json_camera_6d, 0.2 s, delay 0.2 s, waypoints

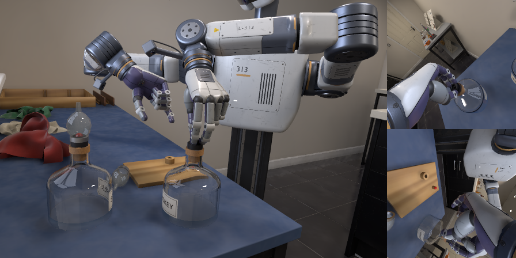R -90 -29 725, 35 82 -45, 75 4 66, 44, tips 15 6 124, 15 87 125, 6 44 74, -10 40 66, -21 39 59. L 6 15 577, -7 98 19, -31 -20 93, 13, tips 15 -32 124, 24 -61 125, 5 -60 125, -10 -43 55, -22 -42 51. Base. Camera 1126, 7 -97 -25
{"right": {"position": [-0.090, -0.029, 0.725], "rotation": [-0.561, 0.568, 0.603, 0.752, 0.044, 0.658], "gripper": 0.044, "thumb": [0.015, 0.006, 0.124], "index": [0.015, 0.087, 0.125], "middle": [0.006, 0.044, 0.074], "ring": [-0.010, 0.040, 0.066], "little": [-0.021, 0.039, 0.059]}, "left": {"position": [0.006, 0.015, 0.577], "rotation": [-0.949, -0.005, -0.316, -0.308, -0.201, 0.930], "gripper": 0.013, "thumb": [0.015, -0.032, 0.124], "index": [0.024, -0.061, 0.125], "middle": [0.005, -0.060, 0.125], "ring": [-0.010, -0.043, 0.055], "little": [-0.022, -0.042, 0.051]}, "base": [0.000, 0.000, 0.000]}

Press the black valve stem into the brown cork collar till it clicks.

{"right": {"position": [-0.090, -0.028, 0.722], "rotation": [-0.558, 0.574, 0.599, 0.752, 0.046, 0.657], "gripper": 0.043, "thumb": [0.015, 0.006, 0.124], "index": [0.015, 0.087, 0.125], "middle": [0.006, 0.044, 0.074], "ring": [-0.010, 0.041, 0.065], "little": [-0.021, 0.039, 0.058]}, "left": {"position": [0.007, 0.027, 0.580], "rotation": [-0.952, 0.020, -0.306, -0.304, -0.211, 0.929], "gripper": 0.001, "thumb": [0.017, -0.054, 0.116], "index": [0.022, -0.049, 0.121], "middle": [0.005, -0.051, 0.121], "ring": [-0.010, -0.043, 0.056], "little": [-0.021, -0.041, 0.052]}, "base": [0.000, 0.000, -0.001]}
